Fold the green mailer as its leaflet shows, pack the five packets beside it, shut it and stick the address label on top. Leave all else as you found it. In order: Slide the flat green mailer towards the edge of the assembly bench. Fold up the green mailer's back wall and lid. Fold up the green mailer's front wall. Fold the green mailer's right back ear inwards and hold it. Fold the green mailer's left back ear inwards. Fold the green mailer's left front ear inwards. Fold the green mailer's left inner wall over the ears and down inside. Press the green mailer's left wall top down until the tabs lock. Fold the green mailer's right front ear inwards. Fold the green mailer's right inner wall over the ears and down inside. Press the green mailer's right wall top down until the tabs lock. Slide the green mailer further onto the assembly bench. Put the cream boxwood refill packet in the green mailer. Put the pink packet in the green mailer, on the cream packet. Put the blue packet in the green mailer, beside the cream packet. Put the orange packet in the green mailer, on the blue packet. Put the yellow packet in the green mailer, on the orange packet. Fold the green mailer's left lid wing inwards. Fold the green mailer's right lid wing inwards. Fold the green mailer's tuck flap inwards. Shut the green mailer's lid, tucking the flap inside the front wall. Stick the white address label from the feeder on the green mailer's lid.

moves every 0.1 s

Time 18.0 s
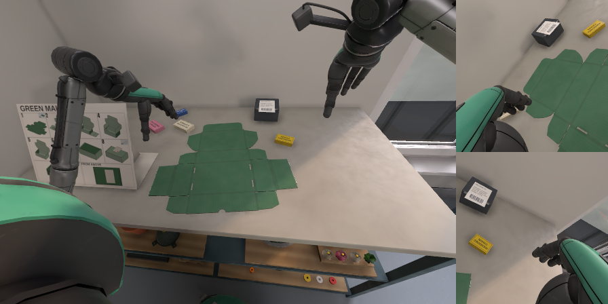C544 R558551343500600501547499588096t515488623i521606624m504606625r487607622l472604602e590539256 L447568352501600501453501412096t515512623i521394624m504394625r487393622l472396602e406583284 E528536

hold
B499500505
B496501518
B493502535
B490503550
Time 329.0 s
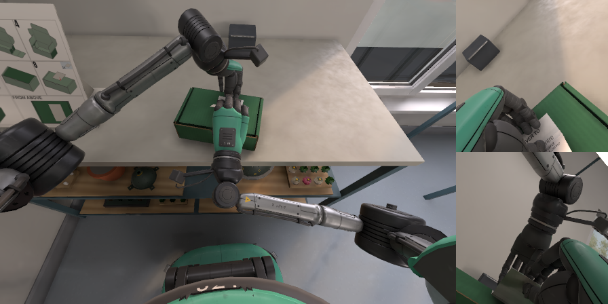C558 R499578330506538592502407538000t515544623i520555625m504555624r488552621l473554610e580592259 L506584347507600493461496408015t515469625i521439625m505440624r488437622l473435609e425560282 E494546

R499500497
Lm499494503
hold
Li500498501m499494504
R500500500 Lm499493504
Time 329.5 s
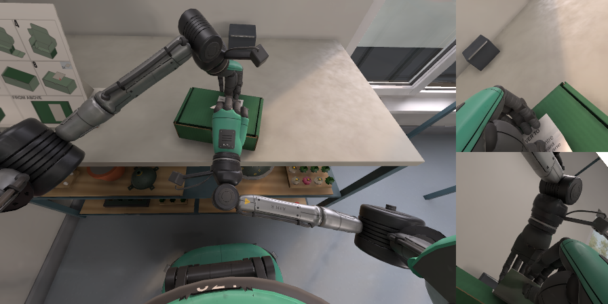C558 R499579330506538592502407538000t515544623i520555625m504554624r488552621l473554610e580592258 L506584347506600493461496408015t515469625i520439625m504439624r488437622l473435609e425560282 E494546

Li501497501
Li501497501
Lm500493504
R500500501 Lm500492504
hold
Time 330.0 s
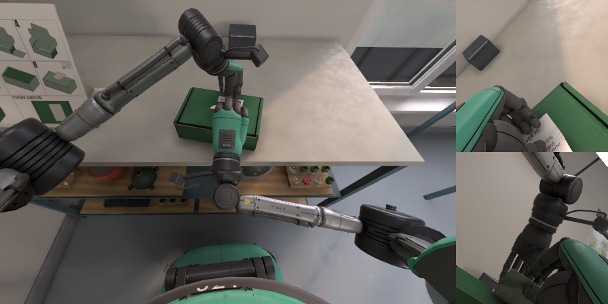C558 R499579330506538592502407538000t515544623i520555625m504554624r488552621l473554610e580592259 L506584347506600493461496408015t515469625i521438625m504439625r488437622l473435609e425560282 E494546

hold
hold
Rm500498499 Lm499491505
Rt500504499i500496499m500499500
R500499500t500499500i500501500m500501500
R499498500r500501500l500501500
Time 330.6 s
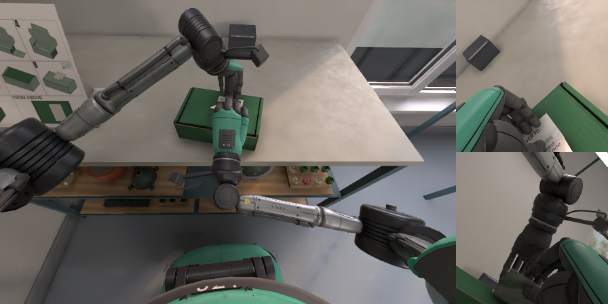C558 R499579330506538592502407538000t515542624i520556625m504555624r488552621l473554610e580592259 L506584347506600493461496408016t515469625i521437626m504439625r488437622l473435609e425560283 E494546

Rt500498500i500502500m500502500r500502500l500502500
Rt500498500i500503500m500503500r500503500l500503500 Lm499490504
Rt500497500i500504500m500504500r500504500l500504500 Li500499500
Rt500492500i500505500m500505500r500508501l501507500 L498508500
Rt500490500m500504501r500508501l500507500 Li500499500m500490504
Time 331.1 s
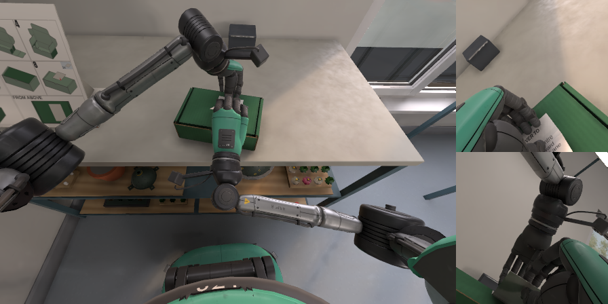C558 R499578330506538592502407537009t515536624i520561625m504560624r488559621l473561610e580592259 L506584347506600493461496408017t515469625i521436626m504438625r488437622l473435609e425560283 E494546

Rt500490500l500506500 Li500501500m500490504
Rt500492500l499503500
R500500499500501500500m500501501 Li500502500
R500499495t500497501 Lm500489505
R499498492500501500500t500499501
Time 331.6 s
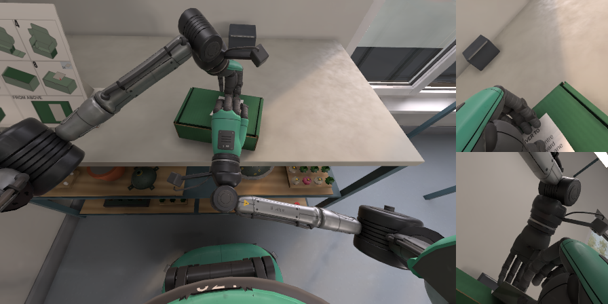C558 R499578328507538592503407537023t515524625i520562625m504562625r488563622l473565610e579592258 L506584347506600493461496408016t515469625i521438626m504439625r488437622l473435609e425560282 E494546

R498497490t500502501
R497497487t500505500i501501501 Lm499488505
R496497484t500507499 Li500499500m499486505
R496498483t500507499 L499507500
R496499483t500505499 Lm499487504
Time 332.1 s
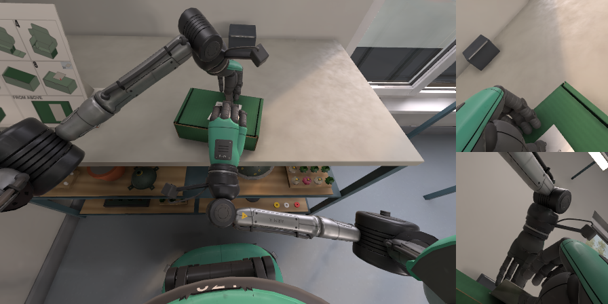C558 R498577322507537593503407537018t515530625i521563626m504563626r488563622l473565610e578594256 L506584347506600493461496408016t515469625i521438626m504438625r488437622l473435609e425560283 E494546

R496500483t500503499 L499508501
R496500482t500502499
R497501486
R499500494
hold
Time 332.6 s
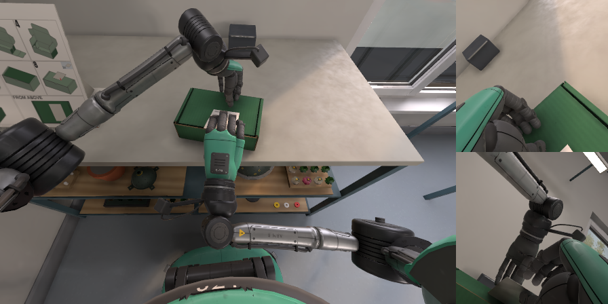C558 R496577315507537593503407537015t515533624i521563626m504563626r488563622l473565610e577595253 L506584347506600493461496408016t515469625i521438626m504438625r488437622l473435609e425560283 E494546

hold
Rt500499501
Lm500488505
Rt500499501
R500501502t500499500
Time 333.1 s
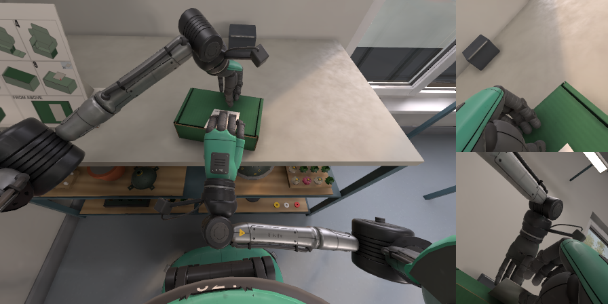C558 R496577315507537593503407537016t515532625i521563626m504563626r488563622l473565610e577595253 L506584347506600493461496408016t515469625i521438626m504438625r488437622l473435609e425560283 E494546

hold
R500501502
Rt500499500
hold
Rt500503500i500495500m500496500r500497500l500496500 Lm499487506
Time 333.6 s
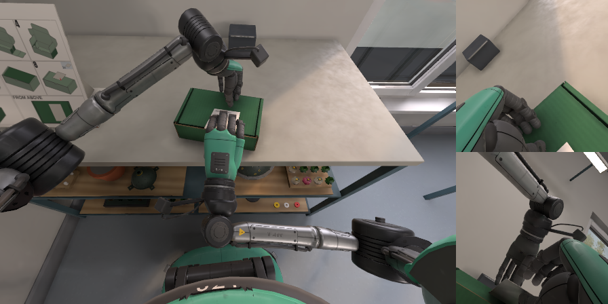C558 R496577315507537593503407537017t515531624i521563626m504563626r488563622l473565610e577595253 L506584347506600493461496408016t515469625i521438626m504438625r488437622l473435609e425560283 E494546

Rt500505500i500493500m500495500r500495500l500494500
Rt500505500i500493500m500494500l500494500
Rt500505500i500493499m500494500r500495500l500494500
Rt500505500i500493499m500494500r500495500l500494500
Rt500505500m500494500r500495500l500495500
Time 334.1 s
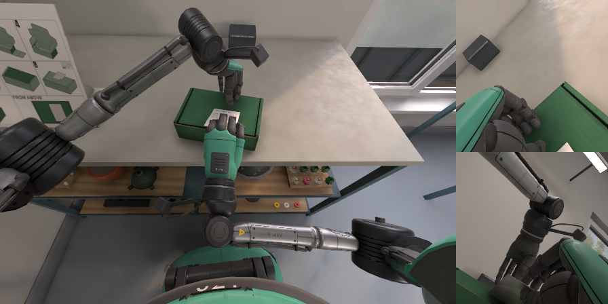C558 R496577315507537593503407537000t515538625i521552625m504553626r488555622l472555610e577595253 L506584347506600493461496408016t515469625i521438626m504438626r488437622l473435609e425560283 E494546

R500499502t500505500r500495500e499499504 Lm499487505
R500495503497500500500t500503499m500499499r500494500l500496500e498499504
R501489504494500500500t501510496i499495498m500498498r500494500l500495500e496500503
R501482506t502516493i499491496m500496497e496499504
R501478508t502517493i499490496e496498508 Lm500486504
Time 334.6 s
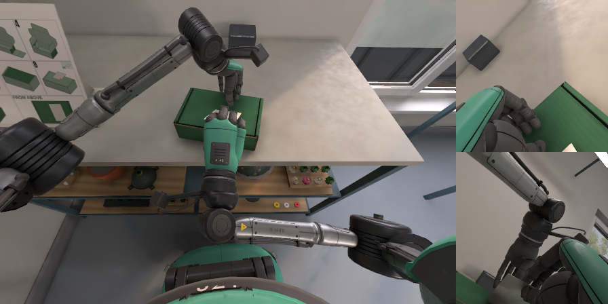C558 R496572317507542590503409542000t515540624i522551625m504552625r488548622l472549610e576595255 L506584347506600493461496408016t515469625i521438626m504438626r488437622l473435609e425560283 E494546

R502474511m500495498
R502475512
R502483508
hold
hold
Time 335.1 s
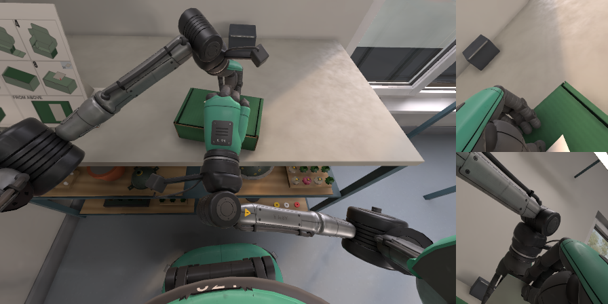C558 R497563320507542590503409542000t515541624i522551625m503552625r488547622l473549610e574594258 L506584347506600493461496408016t515469625i521438626m504438625r488437622l473435609e425560283 E494546

hold
L499498500t500495500i500504500m500497503r500504500l500504500
L498489501499500501500t500494500i500505500m500503501r500506500l500505500
L489483506m500507500
R500499501500500501500 L479480510500501500500t500492498i500504499m500507497
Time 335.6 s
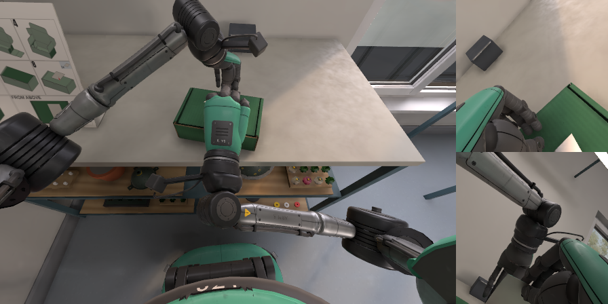C558 R497563320507542590503409542000t515541624i522551625m503552625r488547622l473549610e574594257 L503579348505600492461495408007t515464625i521443626m504441626r488442622l473440609e424558283 E494546

R501499507500500502500 L469480512t500499500i500501500m500504499
R503499516501500503500 L465479512499501500500t500501500
R505499525501500505500 L461481510
R506500529501500506500e504494509 L461484506
R506499525501500505500e504494509 L467488502
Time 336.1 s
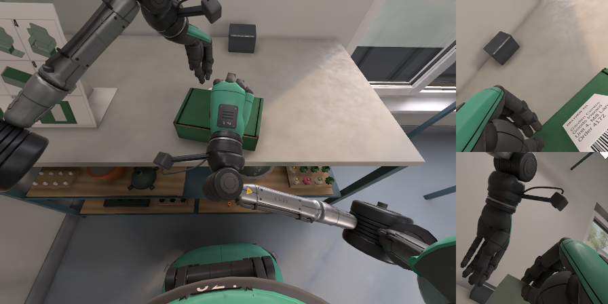C558 R499563330504541591510409541000t515541624i522551625m503552625r488547622l473549610e575592260 L484570353505600492460494409005t515463625i521443626m504443626r488443622l473440609e415553281 E494546

R504499518501500504500 L476491501
R502499510 L487495500
Ri498490496
hold
hold
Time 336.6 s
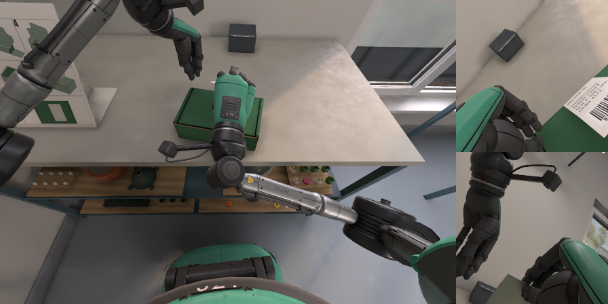C558 R500563334503541591513409540000t515541624i521551625m503552625r488547622l473549610e576591262 L479568353505600492460494409005t515463625i521443626m504443626r488443622l473440609e412553280 E494546

hold
R500500499
R500500498
Rt501515495
hold
L500500500
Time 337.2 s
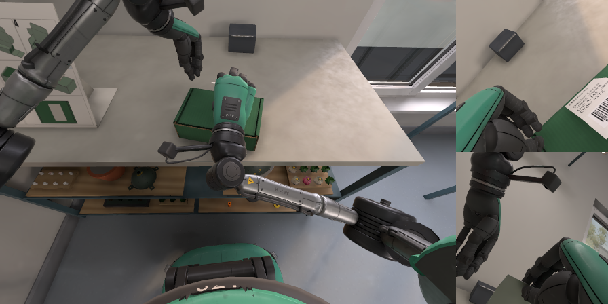C558 R500563334503541591513409540000t515541624i521551625m503552625r488547622l473549610e576591262 L479568353505600491460494409005t515463625i521443626m504443626r488443622l473440609e412553280 E494546

hold
R500501499
R501507498500502500500
R503514498500503500500
R502515498
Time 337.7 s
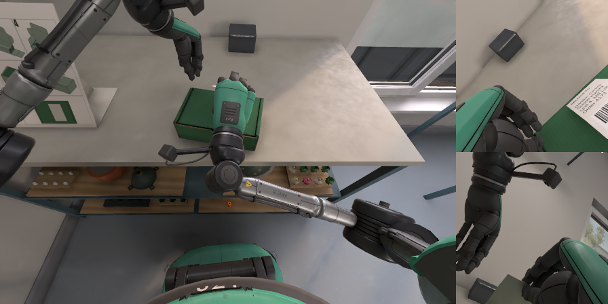C558 R501566333505541591513409540000t515541624i521551625m503552626r488547622l473549610e576592260 L479568353505600491460494409005t515463625i521443626m504443626r488443622l473440609e412553280 E494546

R501514498
R499515495501500500500
R499516492502500500500 L502500499
R498517492502500500500 L512503497498500500500
R499516493502501500500e502501497 L524506495496501501500
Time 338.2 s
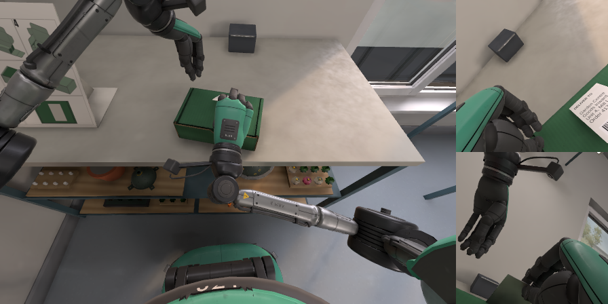C558 R500574331505539592514408538000t515541624i521551625m503552626r488547622l473549610e577593257 L481569352505599490460493409005t515463625i521443626m504443626r488443622l473440609e413553280 E494546

R499514494502501500500 L536509493495501503500
R500510496502500500500 L543512491494501503500
R500506498 L544517489493501503500e530498511
R500502499 L538521489494501502500
L525523490
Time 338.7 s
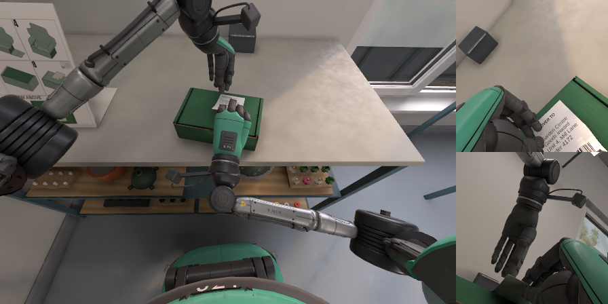C558 R500578329505536593514407535000t515541624i521551625m503552626r488547622l473549610e577594256 L501576347500598480459481411005t515463625i521443626m504443626r488443622l473440609e427552286 E494546

L511523492
L503514495500500500500
hold
hold
hold
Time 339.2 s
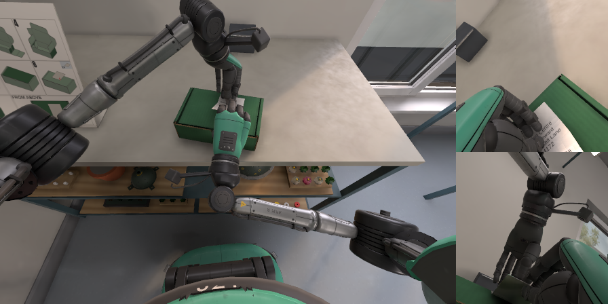C558 R500578329505537593514408536000t515541624i521551625m503552626r488547622l473549610e577594256 L504582345499598479459480411005t515463625i521443626m504443626r488443622l473440609e428555285 E494546

hold
hold
R500499501 L500500500
hold
hold
hold
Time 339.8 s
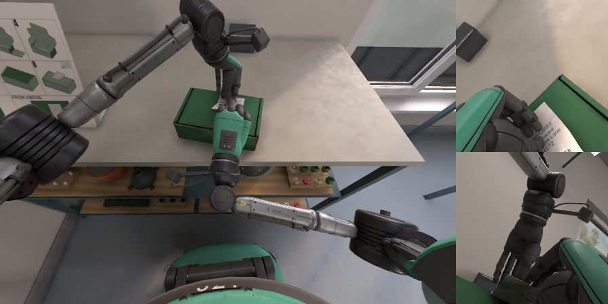C558 R500578329505537593514408536000t515541624i521551625m503552626r488547622l473549610e577594256 L504583345499598479459480411005t515463625i521443626m504443626r488443622l473440609e428555285 E494546

L500501500
L500504500
L500506500
L500507500
Rt501514494i499489495m501495497 L499507499m500499500
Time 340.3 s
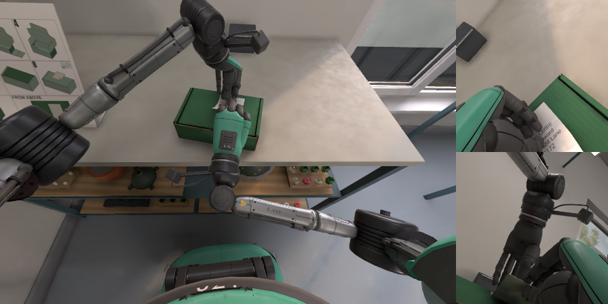C558 R500578329505537593514408536000t515541624i521551625m503552625r488547622l473549610e577594256 L504584345500598479458481411004t515463624i521444626m504444625r488443622l473440609e429556285 E494546

hold
L499506499t499500500
hold
Li500498500m500498501
hold
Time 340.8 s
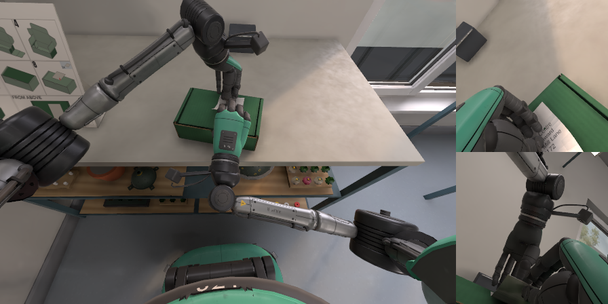C558 R500578329505537593514408536000t514540624i520550625m504552625r488547622l473549610e577594256 L504584345500598479458481411004t515463624i521444625m504444625r488443622l473440609e428556285 E494546

Lt499501500
Rt500508498i500495498m500498499 L499506499m499497502
Rt500501500i500500501m500499500 L499507499
Rt500499500i500501500m500501500r500501500l500501500 Li499498501
Rt500498500i500501500m500502500r500502500l500502500 L499507499t499501500m500496502
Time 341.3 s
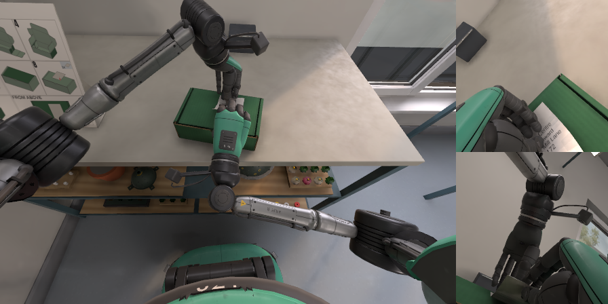C558 R500578329505536593514408536000t514539625i521552626m504552626r488547622l473549610e577594256 L504584346500598479458481411004t515463624i521444625m504445624r488443622l473440609e428556285 E494546

Rt500498499i500503499m500503499r500503500l500503500 L499508499i500497501
Rt500498500m500503500r500504500l500504500
Rt501493499i500509500m500508500r500511500l500510500 Lm500495502
Rt501493500i500508501l499513500 Li500496502m500495503
Rt501492499m500506500r500509500l500510500 Lm500494503
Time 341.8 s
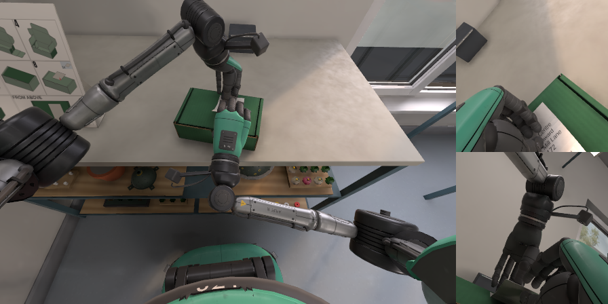C558 R500578329505536593514407535013t514532624i521559625m504560625r488557622l473559610e577594256 L504584346500598480458481411004t514464624i521445625m504445624r488443622l473440609e428556285 E494546

Rt501495500i500503500r500505500l500506500 Li501495502r500499500
Lt501500500m500494503
Rt502499500 L499508499499500501500m500493503
Li501494502
Rt502501500 Lm499493503
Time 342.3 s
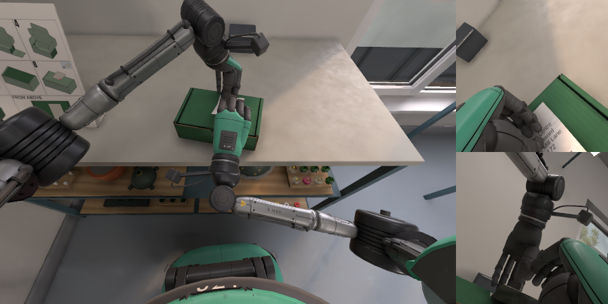C558 R500578329505536593514407535021t515527624i521562625m504562625r488562622l473565610e577594256 L504584346500598480459482411004t515464624i521445625m504444625r488442622l473440609e428556285 E494546

Rt502502501
Li501493501m499493503
Rt502502501 Li501493501m499493503
Rt502502500 Li501493502m499492504
hold
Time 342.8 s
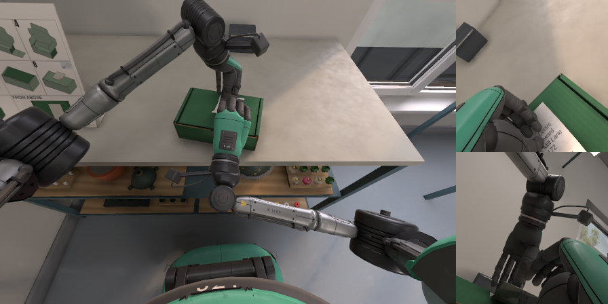C558 R500578329505536593514407535018t515529625i521562625m504562625r488562622l473565610e577594256 L504584346499598480459481411005t515464624i521444625m504444624r488442622l473440609e428556285 E494546

Rt501502500
R500501502 Li500493502m500492504
hold
hold
Rt501500500 Li500493502
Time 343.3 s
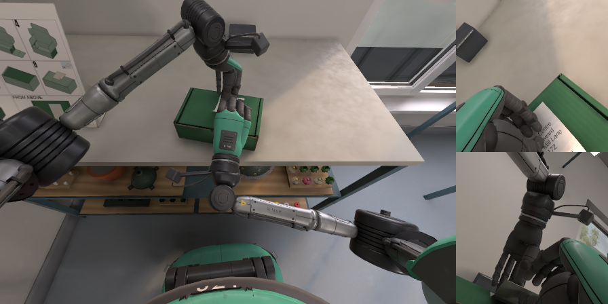C558 R500578329505536593514407535016t515531625i521562625m504562625r488562622l473565610e578594257 L504584346499598480459482411005t515464624i521444625m504443625r488442622l473440609e428556285 E494546

hold
R499500499t500499500 Lm500492504
R499500496
R499500495 Li500492502
R499500495t500501500
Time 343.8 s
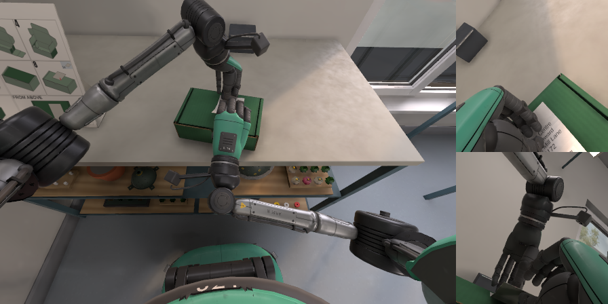C558 R500578328505536593514407535017t515530625i521562625m504562625r488562622l473565610e577594256 L504584346499598480458482411005t515464624i521443625m504443625r488442622l473440609e429556285 E494546

R499500495
R499500495
R499500495 Li501492502
R499499496 Lm500491504
R499499496
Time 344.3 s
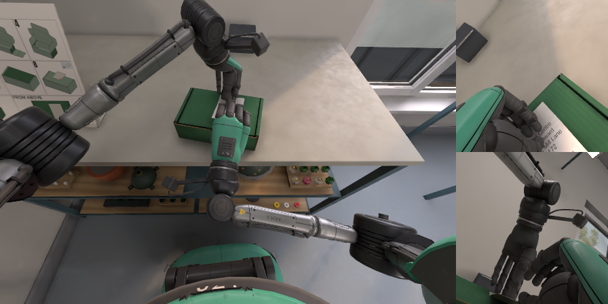C558 R499578325505536593514407535016t516531625i521562625m504562625r488562622l473565610e577595255 L504584346499598480459482411005t515464624i521443625m504443625r488442622l473440609e429556285 E494546

R499499495
R499499495
R499499496
R499500497
R499500498
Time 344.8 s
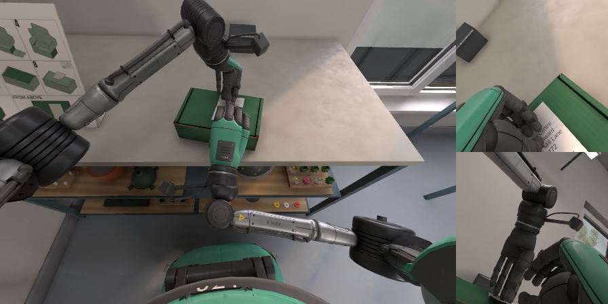C558 R499577322505536593514407535016t516531625i521562625m504562625r488562622l473565610e577595254 L504584346499598480459481411005t515464624i521443625m504443625r488442622l473440609e429556285 E494546

hold
hold
hold
hold
hold
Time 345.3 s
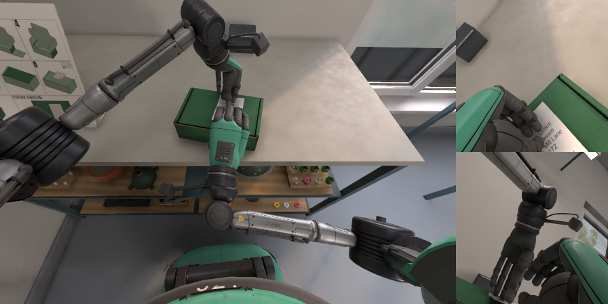C558 R498577321505536593514407535016t516531625i521562625m504562625r488562622l473565610e576595254 L504584346499598480459481411005t515464624i521443625m504443625r488442622l473440609e428556285 E494546

R501501502
Lm499491504
hold
hold
R510497499497499498500t499499500i500502500m500502500r500502500l500501500
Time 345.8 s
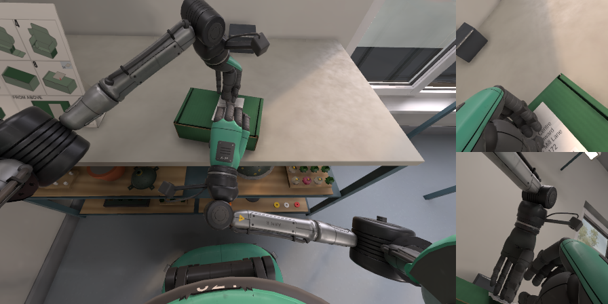C558 R499577322505537593513408536016t516531625i521562625m504562625r488562622l473565610e577595254 L504584346499598480459482411005t515464624i521443625m504443625r488442622l473440609e429556285 E494546

R521493498493498495500
R531491500489497494500e535485497
R536492505486496493500t500499500e541479499
R535499516487494495500
R528508524490493498500 Lm500491505
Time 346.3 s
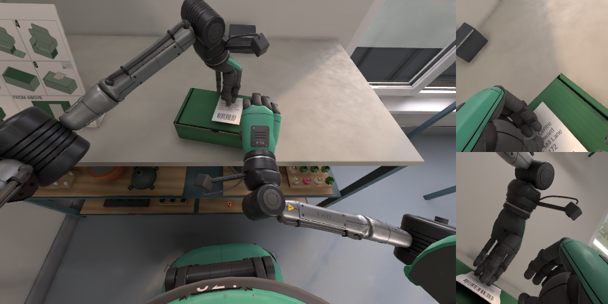C558 R515575325503554584501416554019t515530625i521564625m504564625r488564622l473566610e594587252 L504584346499598480459482411006t515464624i521443625m504443625r488442622l473440609e428556285 E494546

R517515520494495500500
R507517510
R502512504
R500506502 Lm499490504
hold
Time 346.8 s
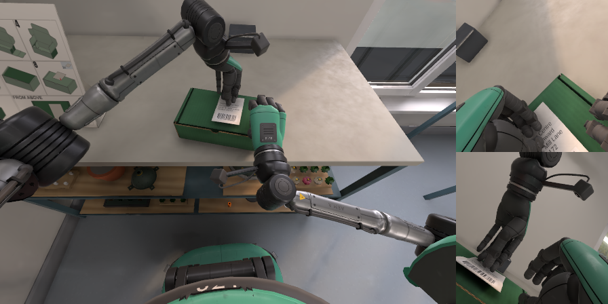C558 R518581328500557582499418557019t515530625i521564625m504564625r488564622l473566610e601582251 L504584346499598480459482411006t515464624i521442626m504444626r488442622l473440609e428556285 E494546

Li500494501m499490504
hold
R500502501
R500504501
R500506501 Li501495502m500489504
R500506501
R500506501
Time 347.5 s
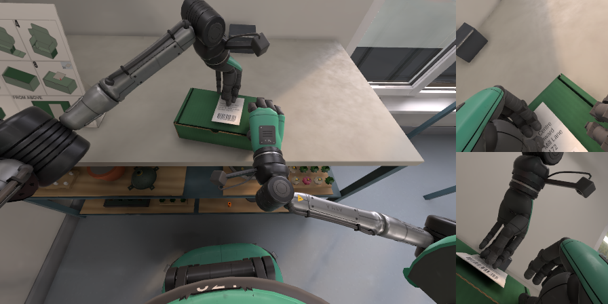C558 R518583328500557582499418557019t515530624i521564625m504564625r488564622l473566610e601582250 L504584346499598480459482411006t515464624i521442626m504443625r488442622l473440609e429556285 E494546

R500507501
Li501496501
Rt500496501
Rt500494501
Rt500493501 Li500497501
Rt500492502
R500505503t500491502 L500505500m499490504
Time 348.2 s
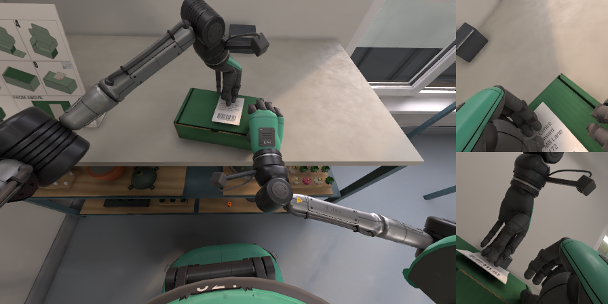C558 R518584328500557582500418557015t515534623i521564625m504564625r488564622l473566610e601583250 L504584346499598480459482411006t515463624i521442626m504443625r488442622l473440609e428556285 E494546

Rt500490502 L501503498
R501506502t501489502 L506503494
Rt501487502 L510504488i500499500m500493503
Rt501486503 L508505483499500500500i500503499
Rt500484503 L501505482i500504499m500496502
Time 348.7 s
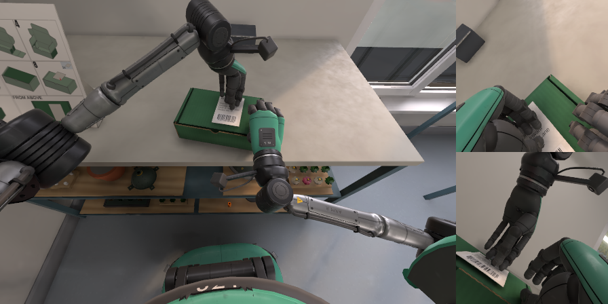C558 R518584328500557582500418557014t516535623i521564625m504564625r488564622l473566610e601583250 L507583340499598480459482411009t515464624i521441626m504438627r488442622l473440609e428557285 E494546

Rt500483503 L497505481
Rt500482503 L496506480m500499501
L496506480m500501501
Rt499481503 L496505481m500501500
Rt499480503 L495504481m500501500
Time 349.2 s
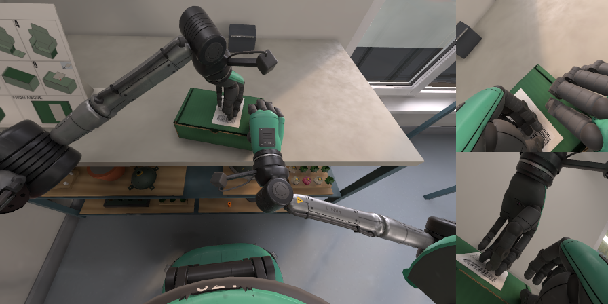C558 R518584328500557582500418557015t516535623i521564625m504564625r488564622l473566610e601583250 L505584331499598480459481411007t515464624i521443626m504440627r488442622l473440609e423560282 E494546

R499506502t499479503 L495503483m500501500
Rt499478503 L490503491m500501500
R500506502t499478503 L485502499m501501500
Rt500477503 L481502503m501501500
R500506502t500476503 L483502506
